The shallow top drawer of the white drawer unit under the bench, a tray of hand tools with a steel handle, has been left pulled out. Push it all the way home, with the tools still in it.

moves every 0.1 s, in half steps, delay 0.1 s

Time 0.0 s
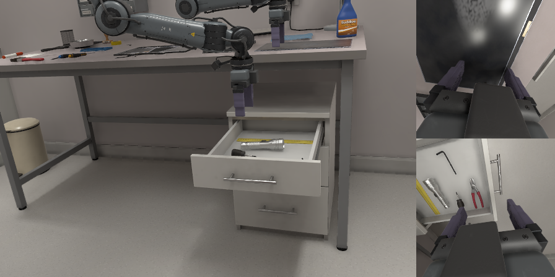C520 R523583540500600500466500406094e435505537 L566547637500600500466500406094e483503659

hold
B501497498
B502489493
B504478486
B505467479
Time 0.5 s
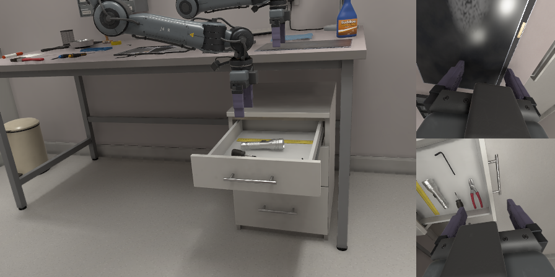C520 R522583536500600500465500406094e434505535 L567547633500600500465500406094e484503656

B507457472
B508449467
B509444464
B509439461
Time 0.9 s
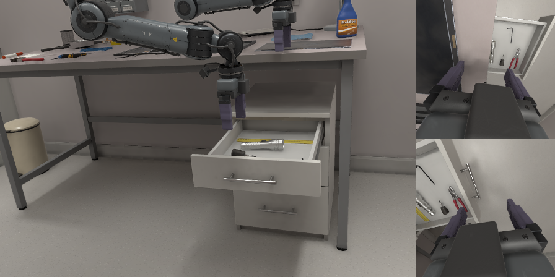C520 R511583507500600500457500410094e425505517 L565547599500600500457500410094e484503633

B509436459
B509435458
B509437459
B509441462
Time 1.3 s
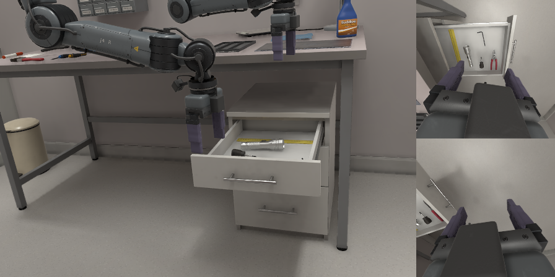C520 R492583468500600500446500416094e409505490 L557547553500600500446500416094e482503598

B508446465
B507452469
B506460474
B505470480
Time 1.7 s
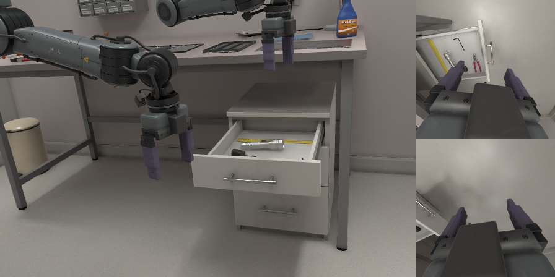C520 R473583439500600500437500422094e391505468 L546547516500600500437500422094e476502568

B504481487
B502492495
hold
hold
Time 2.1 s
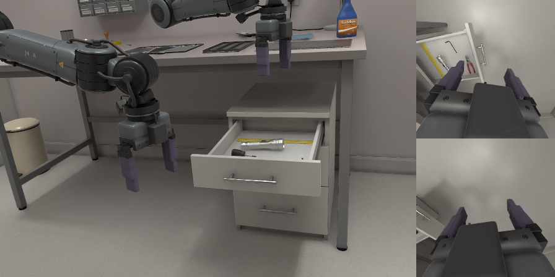C520 R466583430500600500435500424094e384505460 L542547505500600500435500424094e473502556

hold
hold
hold
hold
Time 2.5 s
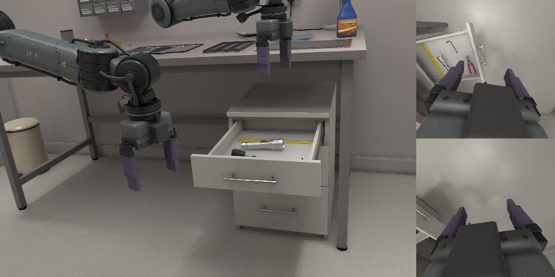C520 R467583431500600500435500424094e384505460 L542547506500600500435500424094e473503556

hold
R500506500e500506500 L500506500e500506500
R500518500e500518500 L500518500e500518500
R500534500e500532500 L500534500e500532500
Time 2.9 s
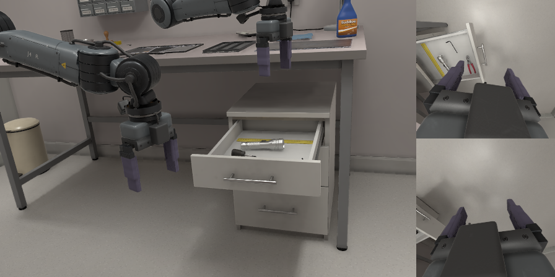C520 R467584431500600500435500424094e384505460 L542548506500600500435500424094e473503556

R500546500e502540499 L500546500e497540497
R500550500e501540498 L500552500e494542495
R500544500e501540498 L500546500e498540499
R500540500e500540500 L500538500e501540502
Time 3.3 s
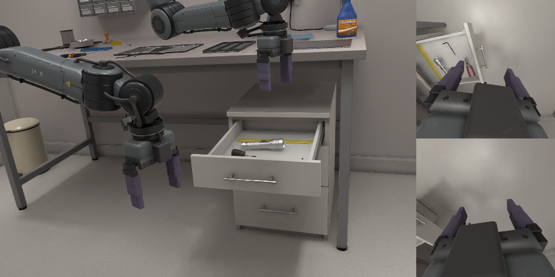C520 R467594431500600500435500424094e384513460 L542559506500600500435500424094e472511555

R500540500e501540502 L500538500e501540502
R500540500e500540500 L501540502e500540500
R500538500e500540500 L500540500e500540500
R500538500e500540500 L500538500e500540500
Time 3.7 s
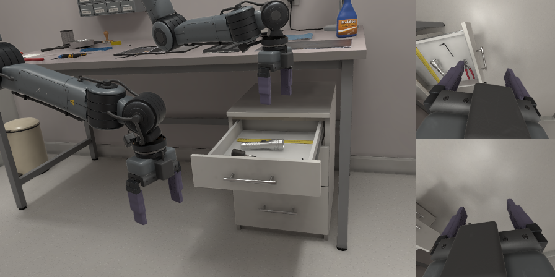C520 R466603431500600500435500424094e384522460 L542568506500600500435500424094e472520555

R500536500e498540501 L500536500e502540501
R500526500e497542503 L500526500e506538507
R500512500e497526503 L500512500e506524505
hold
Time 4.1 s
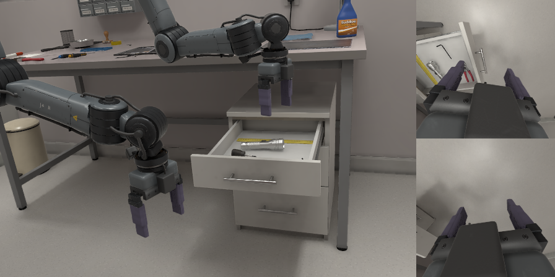C520 R466610431500600500435500424094e384531460 L542574506500600500435500424094e472529556

hold
hold
hold
L494508500503500497460
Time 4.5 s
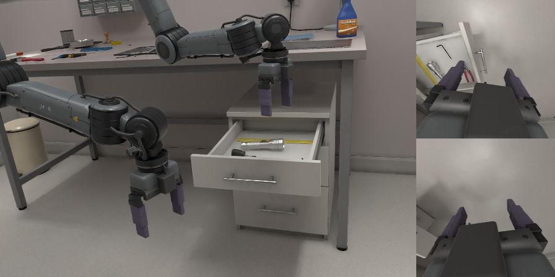C520 R467609431500600500435500424094e384532460 L542574506500600500435500424094e473530556

L485518500507498494460
L473536502511498488460
L465552502516496485500
L460568506521494479500
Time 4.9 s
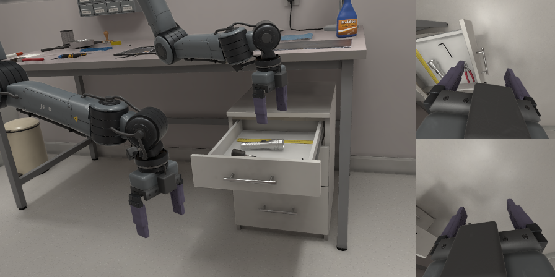C520 R467609431500600500435500424094e384532460 L538580506507600507436509424087e471530559

L458578506524494476460
L459586510526494476460
L464586511526494476460
L469586515526494476463
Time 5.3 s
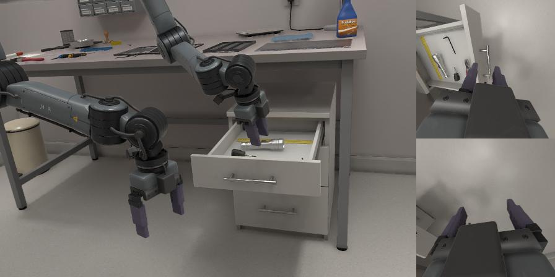C520 R466610431500600500435500424094e384532460 L529598508523594526444535425030e472530565

L473584523524494476500
L478584532524494474500e479502444
L485582540526496474500
L496570549524496476500
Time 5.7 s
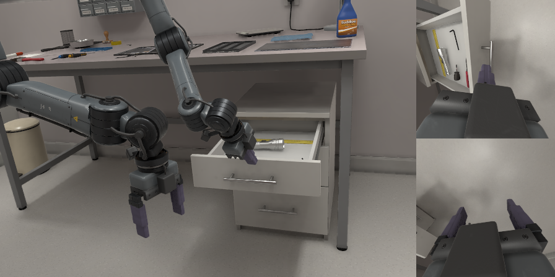C520 R467610431500600500435500424094e384532460 L524617514539580545457559432000e471530556

L508554556521494481500
L514532554513496488500
L514512546505500494500
L511504538502500499500
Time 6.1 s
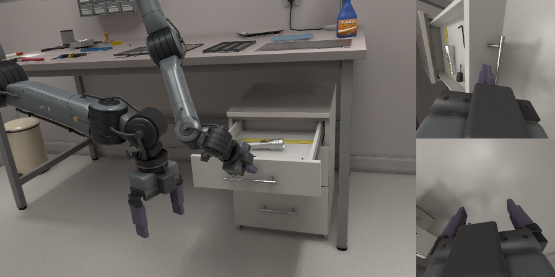C520 R467609431500600500435500424094e384532460 L525626525547568556467572439000e467529544

L510500533
L513500536
L517500549
L524500566
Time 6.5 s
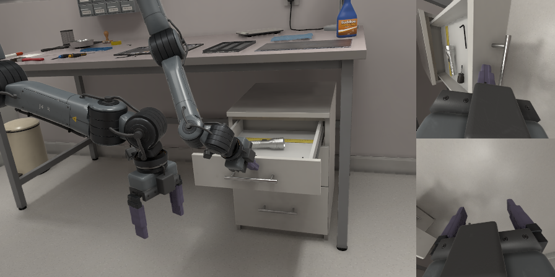C520 R466609430500600500435500424094e384532460 L527627530547569556467572439000e468530550

L527500577
L531500589
L534500594
L536500600
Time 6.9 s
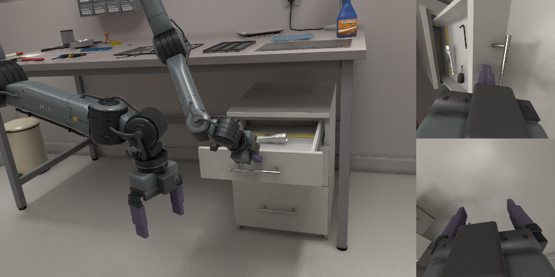C520 R466609431500600500435500424094e384532460 L533627545547569556467572439000e469531562

L537500602
L537500604
L537500604
L537498602
